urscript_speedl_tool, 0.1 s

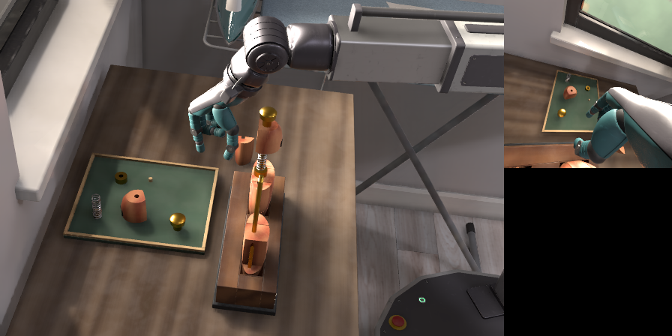R 9 864 947, 15 96 -25, -81 27 52, 23, tips 15 19 122, 15 78 123, 6 37 87, -8 32 78, -18 32 70. Base. Camera 1053, 6 69 72, 100 -9 0

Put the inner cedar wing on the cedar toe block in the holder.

speedl(in_tool([-0.212, 0.150, 0.009, -0.34, 0.94, 1.03]), a=5)
rq_move(192)
set_thumb([0.000, 0.000, 0.000])
set_index([0.000, 0.000, 0.000])
set_middle([0.000, 0.000, 0.000])
set_ring([0.000, 0.000, 0.000])
set_little([0.000, 0.000, 0.000])
set_base([0.000, 0.000, 0.00])
